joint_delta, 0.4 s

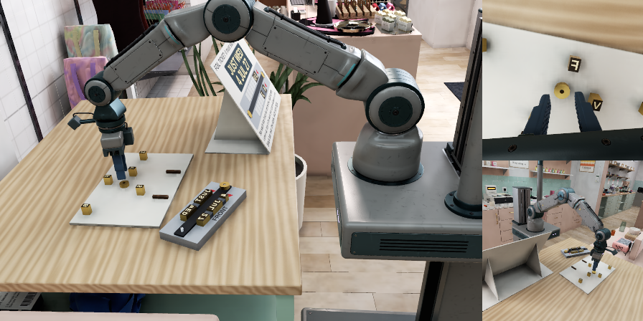R joints 3 55 0 68 0 57 -18, 706 -33 53, 0 1 -100, 25 -97 0, 31. Torso joints 559. Base. Camera 253 916 629, 13 -86 -49, -99 -11 -6

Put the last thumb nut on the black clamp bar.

R500518500501500481500500
